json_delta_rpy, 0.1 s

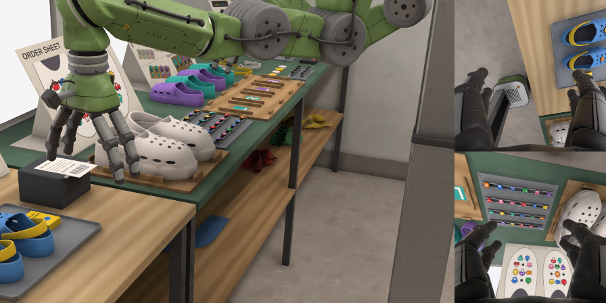R 466 -226 213, 25 4 -97, -15 99 0, 103, tips 18 -60 147, 18 59 147, -18 59 147, -18 -59 147. L 414 594 227, 0 -1 -100, 97 -26 0, 126, tips 18 74 147, 18 -74 147, -18 -74 147, -18 74 147. Base. Camera -87 1448 626, 28 -89 -36, -95 -32 4

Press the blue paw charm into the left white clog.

{"right": {"position": {"x": 0.9, "y": -3.6, "z": -3.8}, "rotation": {"roll": 0.4, "pitch": 0.1, "yaw": 2.0}, "grip": 0.70, "thumb": {"thumb_x": 0.0, "thumb_y": 2.9, "thumb_z": 0.1}, "index": {"index_x": 0.0, "index_y": -2.7, "index_z": 0.0}, "middle": {"middle_x": 0.0, "middle_y": -2.7, "middle_z": 0.0}, "ring": {"ring_x": 0.0, "ring_y": 2.7, "ring_z": 0.0}}}
